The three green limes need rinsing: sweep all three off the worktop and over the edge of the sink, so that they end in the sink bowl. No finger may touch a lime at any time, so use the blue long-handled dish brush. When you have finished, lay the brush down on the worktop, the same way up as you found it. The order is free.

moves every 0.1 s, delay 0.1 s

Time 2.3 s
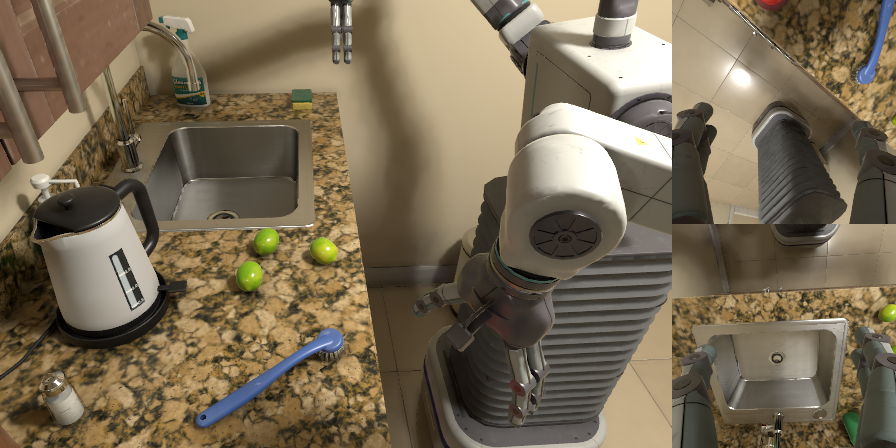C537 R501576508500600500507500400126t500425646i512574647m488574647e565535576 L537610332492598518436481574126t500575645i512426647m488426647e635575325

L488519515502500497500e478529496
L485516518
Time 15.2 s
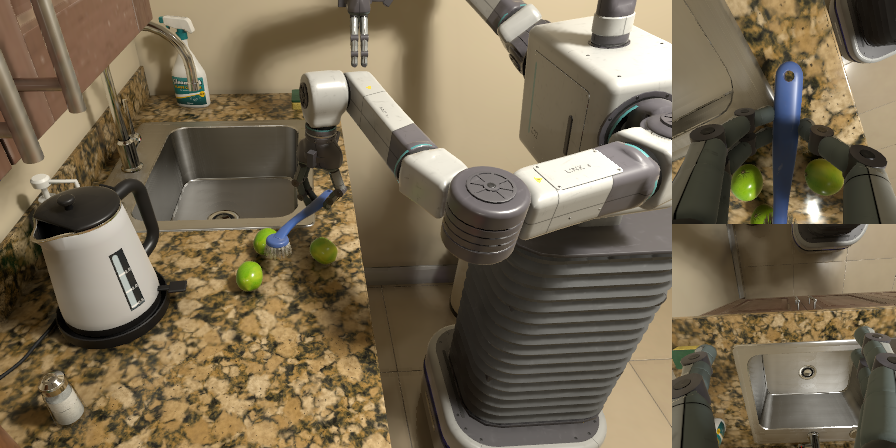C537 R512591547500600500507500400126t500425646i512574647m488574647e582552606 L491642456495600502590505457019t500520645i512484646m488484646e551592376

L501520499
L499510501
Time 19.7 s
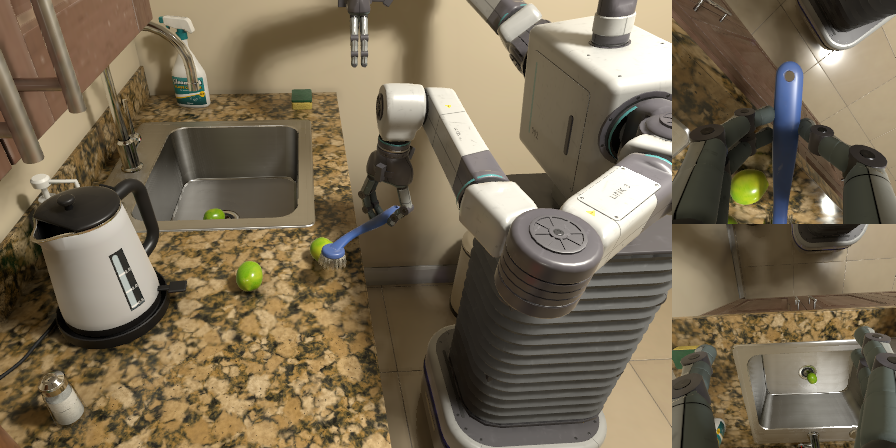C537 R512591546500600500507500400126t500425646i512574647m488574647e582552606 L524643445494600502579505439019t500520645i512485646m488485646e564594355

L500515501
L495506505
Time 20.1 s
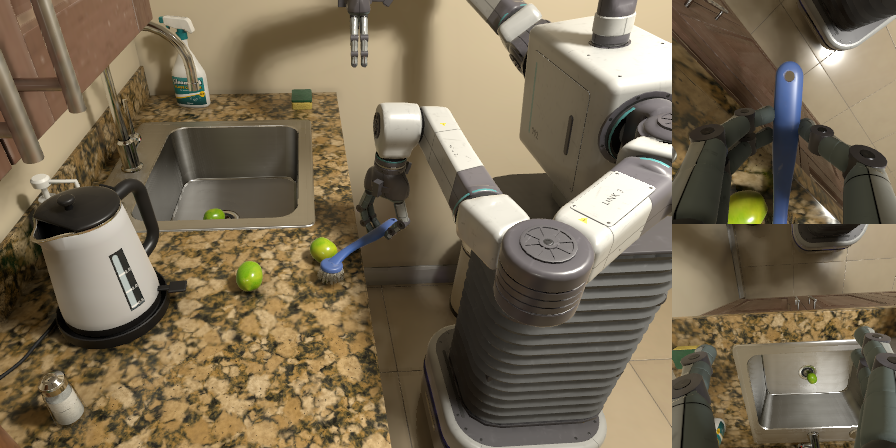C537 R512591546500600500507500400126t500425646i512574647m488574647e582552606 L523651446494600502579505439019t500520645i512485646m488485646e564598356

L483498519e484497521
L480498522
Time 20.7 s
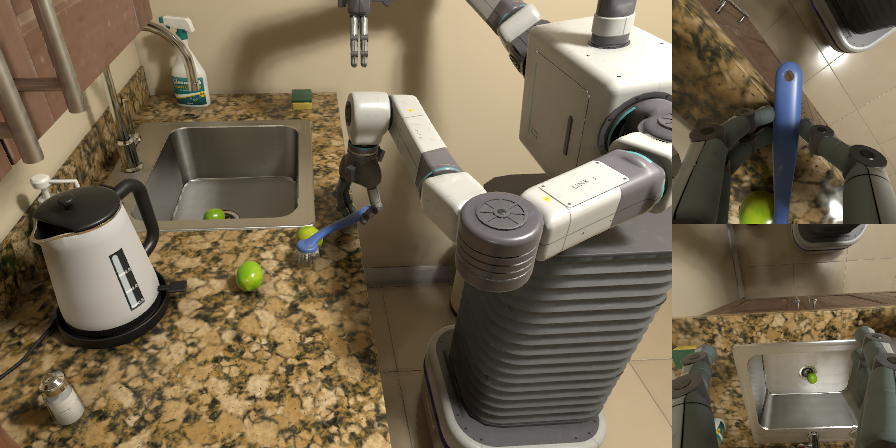C537 R512591546500600500507500400126t500425646i512574647m488574647e582553606 L510651460495600501579505439019t500520645i512485646m488485646e553597371

L475495526
L475496527
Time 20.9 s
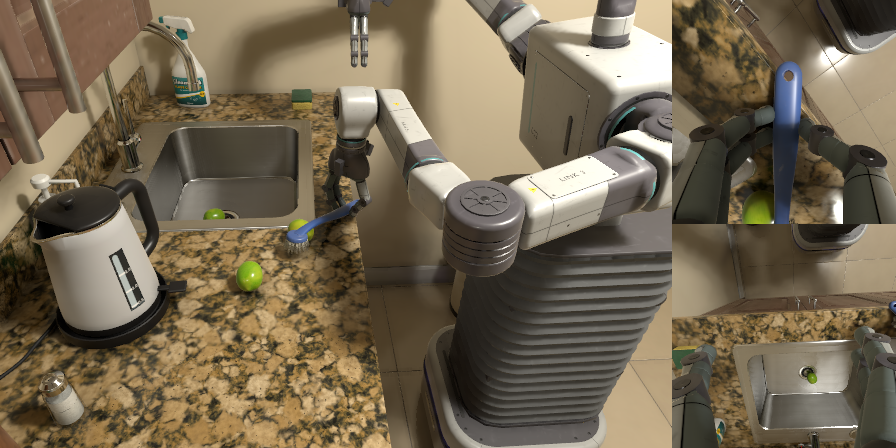C537 R512591547500600500507500400126t500425646i512574647m488574647e582553606 L504650466495600501579505439019t500520645i512484646m488485646e550597378

L475497528
L475498527e491495538
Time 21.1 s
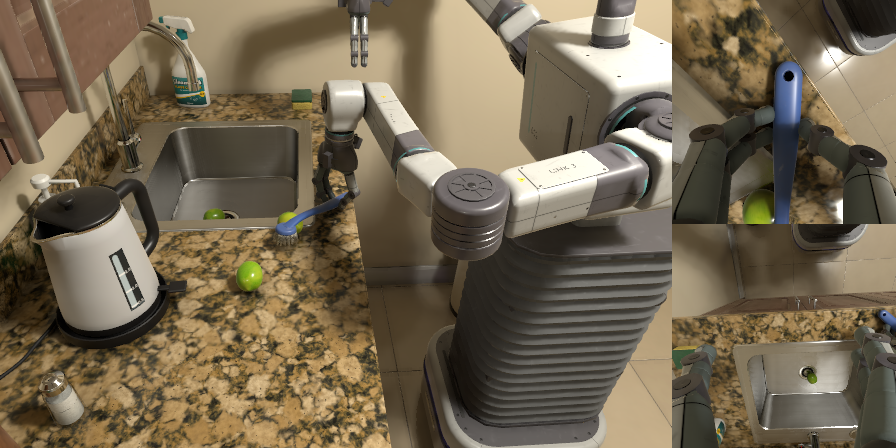C537 R512591547500600500507500400126t500425646i512574647m488574647e582552606 L498650472495600501579505439019t500520645i512484646m488485646e547597386

L474498527e493494540
L474498527e494495542
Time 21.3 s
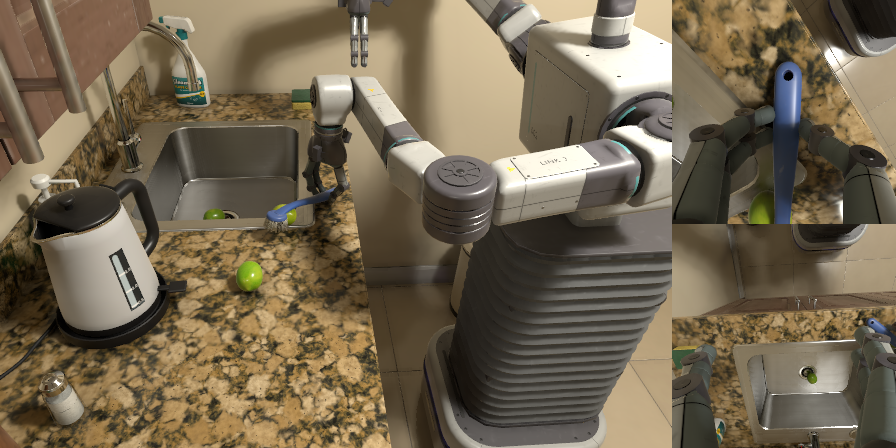C537 R512591547500600500507500400126t500425646i512574647m488574647e582552606 L493650478495600501579505439019t500521645i512484646m488485646e545596394

L477496524
L486482507501501500500
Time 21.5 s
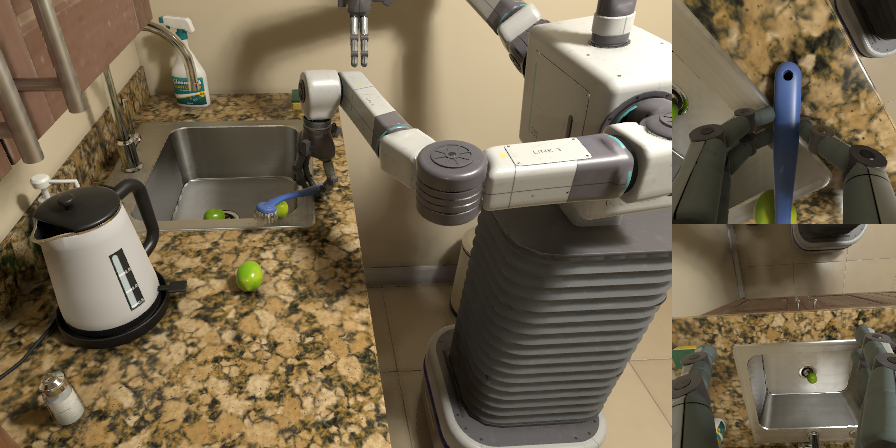C537 R512591547500600500507500400126t500425646i512574647m488574647e582552606 L486650484495600501579505439019t500521645i512484646m488485646e544594403

L495467488501503501500
L505467468500504501500
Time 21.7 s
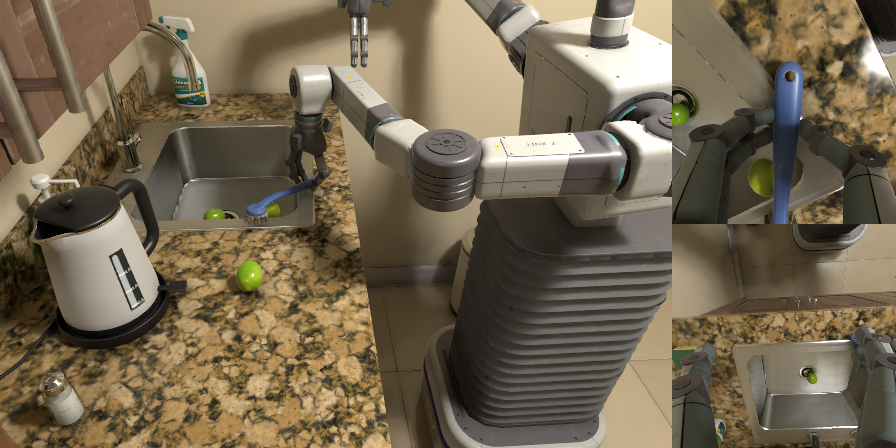C537 R511591547500600500506500400126t500425646i512574647m488574647e582553606 L482645487495600502578505438019t500520645i512485646m488485646e544591406

L511474456500506500500
L512483450500506500500i500517493m500518492e507495455
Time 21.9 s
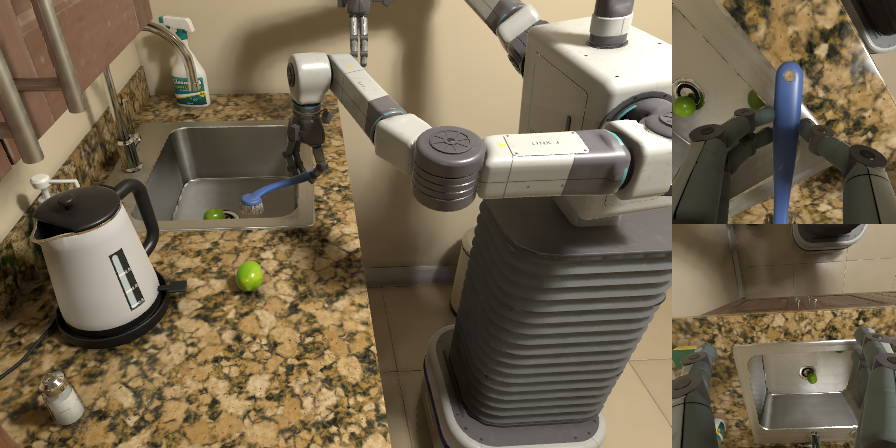C537 R512591547500600500507500400126t500425646i512574647m488574647e582553606 L483640481494600502577505436019t500520645i512485646m488485646e544590402

L511490449500507500500e510496455
L511494447500507500500
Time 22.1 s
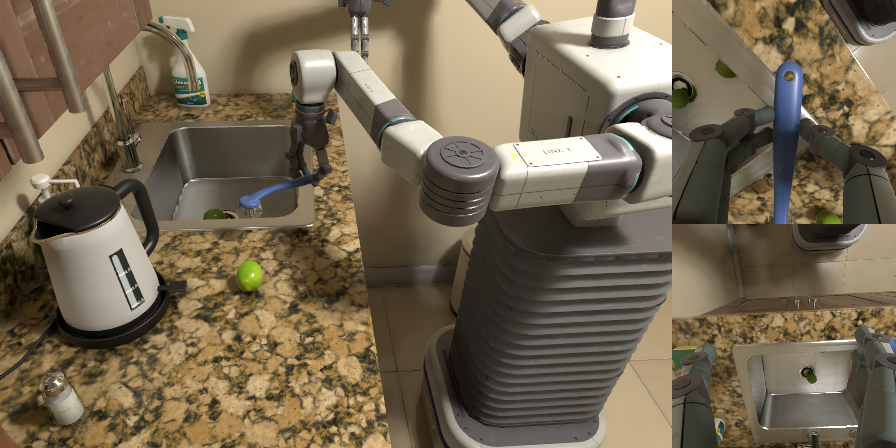C537 R512591546500600500507500400126t500425646i512574647m488574647e582553606 L486636471494600502573506432019t500520645i512485646m488485646e546589391

L511497447500507500500
L510499448499507500500
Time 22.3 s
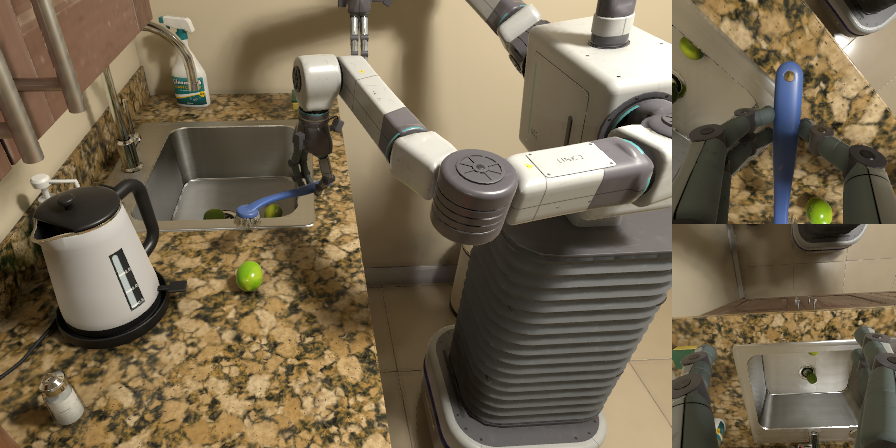C537 R512591547500600500506500400126t500425646i512574647m488574647e582553606 L488635456494600503569506428019t500520645i512485646m488485646e551590375

L510499447499508499500
L510498448500508499500e521499464
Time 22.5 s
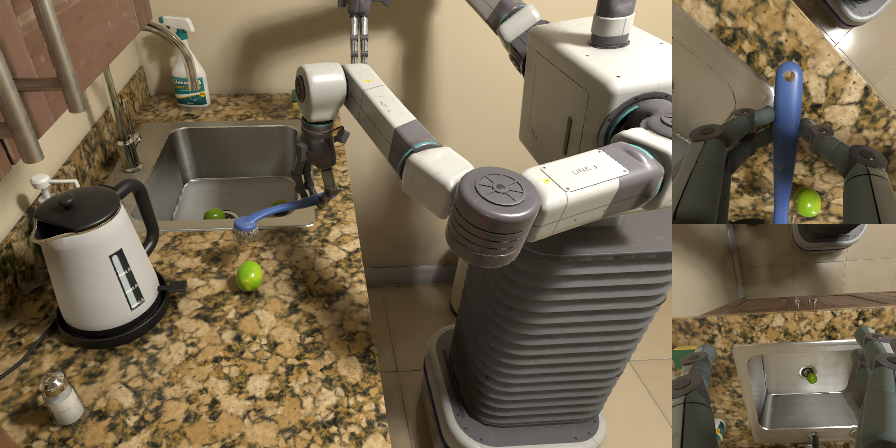C537 R512591547500600500506500400126t500425646i512574647m488574647e582553606 L490635448494600503566506425019t500520645i512485646m488485646e553590371

L510498448500507500500e523498466
L510498448500507500500e525500467
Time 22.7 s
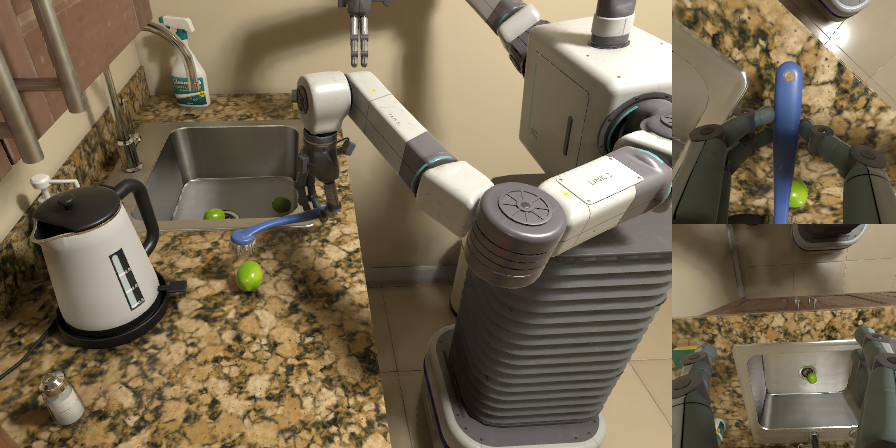C537 R512591546500600500507500400126t500425646i512574647m488574647e582553606 L492635434495600503560506420019t500520645i512485646m488485646e561590358

L509498451500506500500e524500472
L507500462499505500500
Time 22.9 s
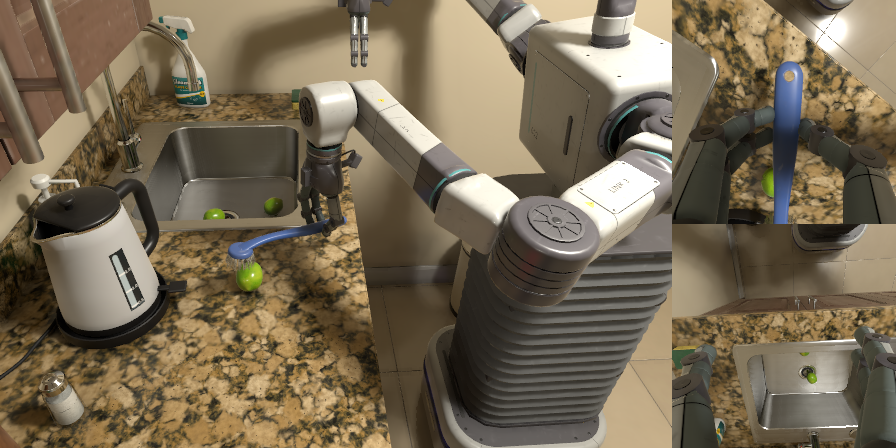C537 R512591546500600500507500400126t500425646i512574647m488574647e582552606 L494635425495600504557506418019t500520645i512485646m488485646e564590355

L505498475499504500500
L504499488
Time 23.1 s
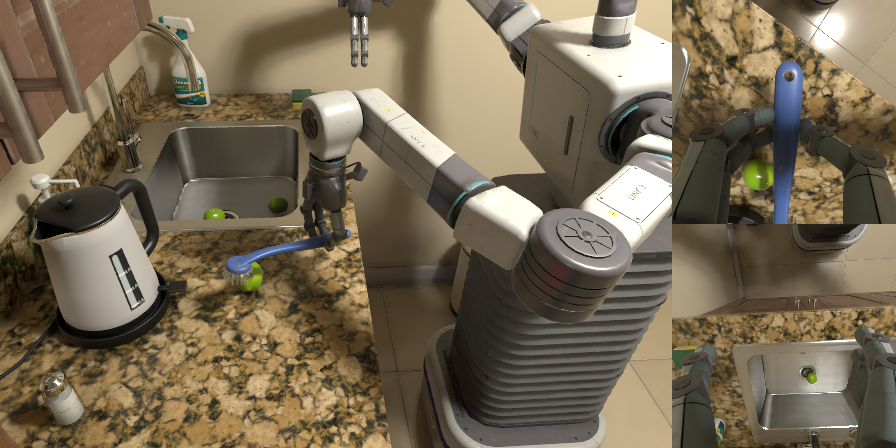C537 R512591546500600500507500400126t500425646i512574647m488574647e582552606 L495635417495600504553506416019t500520645i512485646m488485646e569590349

L502498496
hold
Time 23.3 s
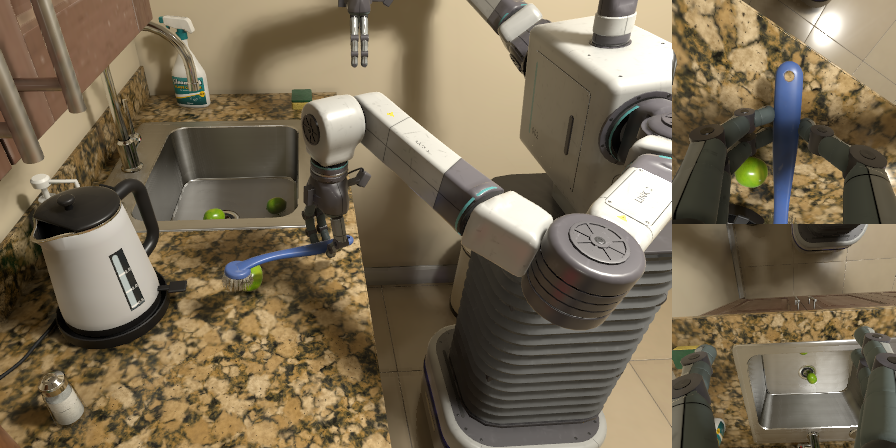C537 R512591546500600500507500400126t500425646i512574647m488574647e582552606 L496635414495600504552506415019t500520645i512485646m488485646e570590348

hold
hold
